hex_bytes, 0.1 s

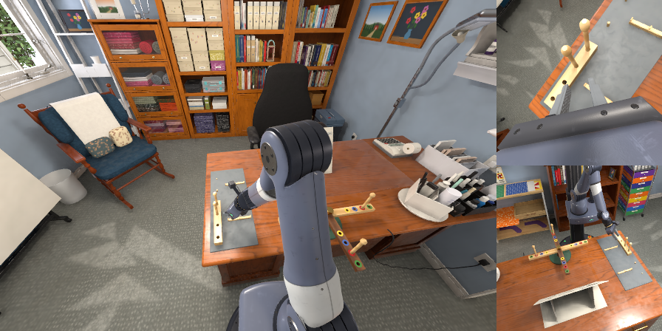R -87 659 427, -49 82 29, 51 0 86, 36. Base. Camera 1544, 0 67 74, 100 0 0

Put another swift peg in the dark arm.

8297FC87E81E8097E2AB8800800800
